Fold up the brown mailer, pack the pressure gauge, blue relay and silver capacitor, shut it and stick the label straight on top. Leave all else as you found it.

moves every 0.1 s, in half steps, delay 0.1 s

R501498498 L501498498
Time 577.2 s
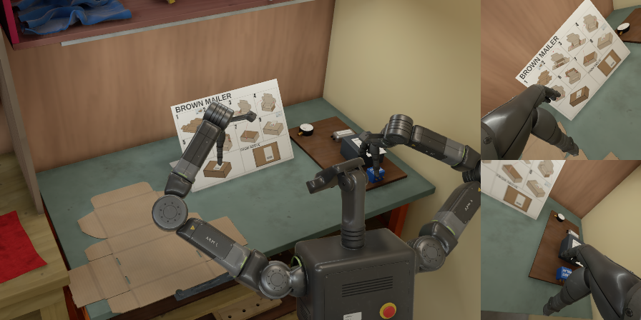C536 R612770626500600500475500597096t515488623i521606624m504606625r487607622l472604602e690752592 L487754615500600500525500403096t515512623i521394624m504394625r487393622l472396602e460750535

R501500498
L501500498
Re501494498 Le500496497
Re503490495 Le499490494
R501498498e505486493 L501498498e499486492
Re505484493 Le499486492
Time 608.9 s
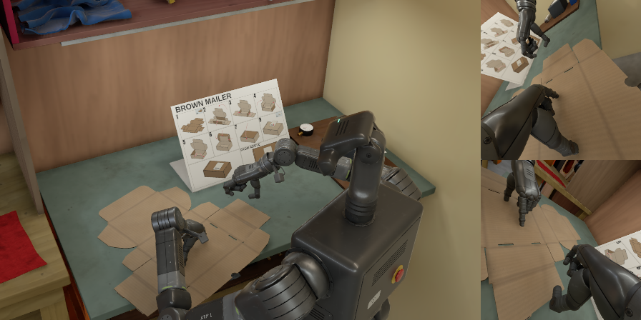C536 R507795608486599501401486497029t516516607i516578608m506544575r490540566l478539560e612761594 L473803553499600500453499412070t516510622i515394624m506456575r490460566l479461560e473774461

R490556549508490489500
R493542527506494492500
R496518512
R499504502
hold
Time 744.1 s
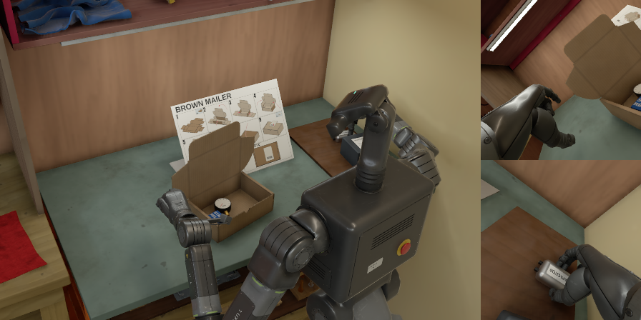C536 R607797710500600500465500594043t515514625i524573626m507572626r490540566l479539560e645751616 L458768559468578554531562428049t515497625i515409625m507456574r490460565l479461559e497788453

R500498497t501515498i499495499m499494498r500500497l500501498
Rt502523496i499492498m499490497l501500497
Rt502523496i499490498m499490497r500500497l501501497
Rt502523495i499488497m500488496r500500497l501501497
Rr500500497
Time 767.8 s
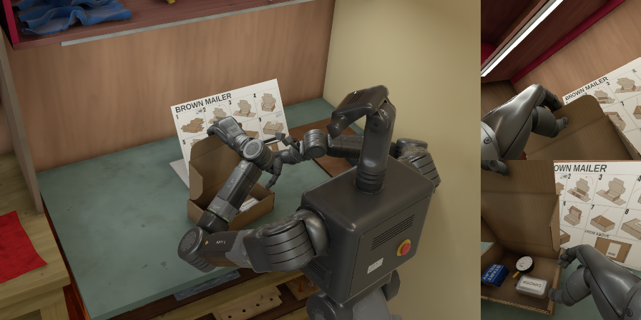C536 R525785618456581463442506581052t516513624i524580626m506580625r490541566l479539559e639753616 L492739616464568564547572449000t515463623i520447624m504449624r488448622l473440609e481766519

Rt487502499 L518512474557500552500t505465481l500501500e493540429
Rt486502498 L516516477555500551500e501538440
L508516489547500545500e503526461
L498516499536500535500
L490518508528500527500
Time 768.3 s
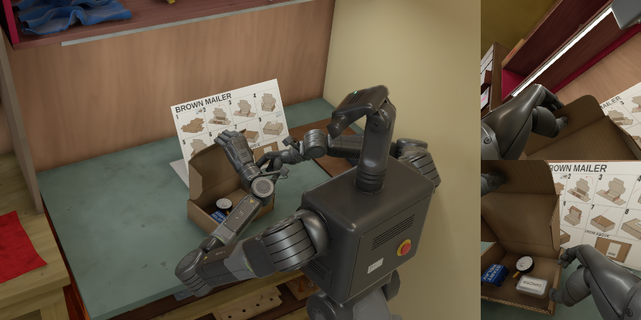C536 R525785618456582463442506581052t515514624i524580626m506580625r490541566l479539559e639753616 L495742613447521582515598484000t515463623i521446624m503450624r487450621l473441609e480774506

L488520511522500520500
L488526511517500517500
L488532511515500513500
Rt487501499 L488536511512498511500
L486540512509498509500t505464481i499519492m502511495l500501500
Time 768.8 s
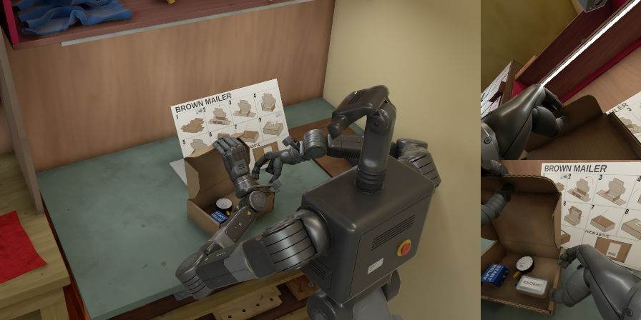C536 R525785618456582463442505581051t515514624i524580626m506580625r490541566l479539559e639753616 L493746615446500584500600500000t515461623i521448624m503449624r487450621l473441609e481775504

L482544515508500506500
L480546518505500503500
L484538513502502501500t502479491i500510495m501506497r501504498
Rt487500499 L496520499496510495500t500497499i501500500m500500499r500501500
L509502484491514491500t501500499i501497500m499498500r500499500l500498500
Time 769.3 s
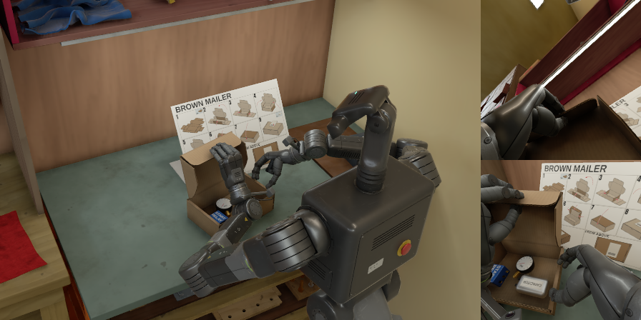C536 R525785618456582463442505581051t515514624i524580626m506580625r490541566l479539559e639753616 L491753617447492585495600506000t514463624i520450624m504450624r487450621l473442609e482775507

L517480475491510491500t501500499i500497500m499498500r500498500l500497500
L523460470491504491500t501500499i500497500m500498500r500498500l500496500e486498478
Rt487500499 L527452468491500491500t500502500i500497500m500498500r500497500l500497500e490498483
L527446468491500491500t500508500i500490500m500490500r500492500l500492500
L524436473489500488500t500513501i500483500m500485500r500483500l500489500
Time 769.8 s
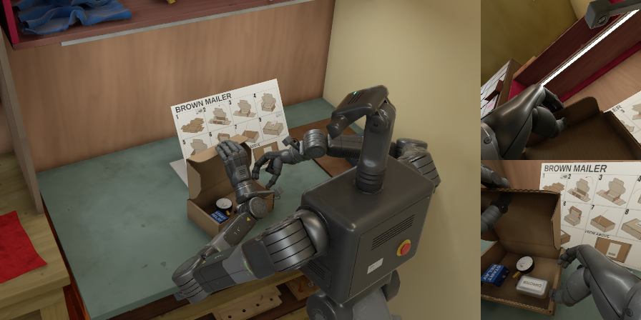C536 R525785618456582463442506581052t515513624i524580626m506580625r490541566l479539559e639753616 L497747611452502588501600498004t515465623i520445625m503445624r487446622l472438609e479775501

Rt488500499 L514422483488500486500t500517501i500481501m501485501r500481500l500487501
L501408498486500485500t500512501i501487501m501486501r501486500l500489500e489476529
L491420509488500489500r501492500e485468536
L491452509t500502500
Rt489500500 Lr500498500
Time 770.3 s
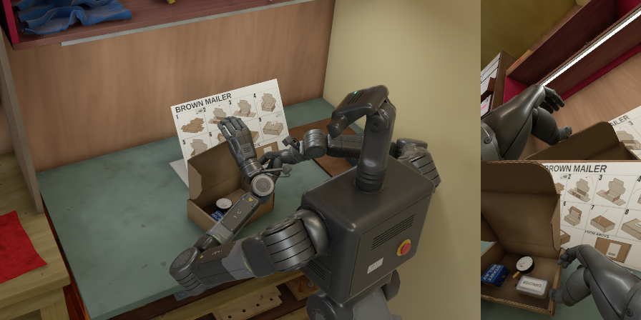C536 R525785618456582463442505581052t515513624i524580626m506580625r490541566l479539559e639753616 L498729609453516587511599487042t515482624i521424625m504425625r488425622l472421609e477771504

hold
Rt489500499
L500500500
Rt490499499
L499500502
L496502502
hold
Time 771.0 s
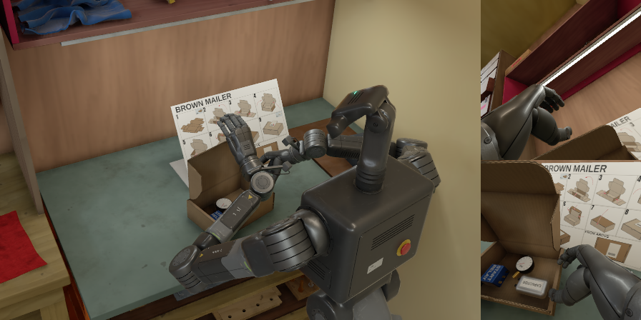C536 R525785619456582463442505581052t515513625i524580626m506580625r490541566l479539559e639753616 L498728609453517587511599487044t515483624i521424625m504424625r488423622l472421609e477771505

Rt490500499 L497500500
hold
hold
Rt491500499 L486502520507508505500
L475510536511514508500
L468524539513512509500
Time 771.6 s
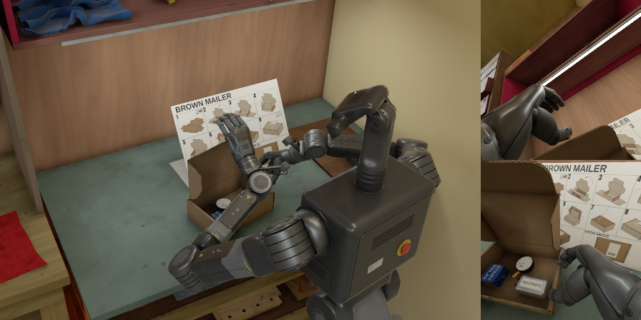C536 R525785618456582463442505581052t516513624i524580626m506580625r490541566l479539559e639753616 L497729612455513588509599490044t515483624i521424625m504424625r488423622l472421609e476770505

L476534527509506509500
L485542514
L493542507500500500500
L496540502495500494500t501502500e505508493
L496538502488500486500t501503500e507510493
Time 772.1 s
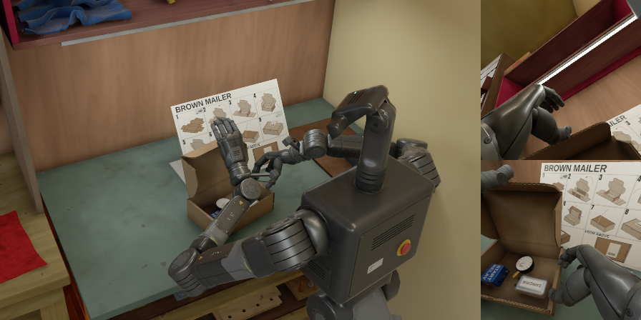C536 R525785618456582463442505581052t516513624i524580626m506580625r490541566l479539559e639753616 L493737617458507591505600494041t515481624i521424625m504424625r488423622l472421609e476771503

L492526501469498471500e519522494
L487512501455498456500t500504501e527524504
L488502499445500447500t499504501
L491504503441502444500
Rt490499500 L493510507438502442500t498503500
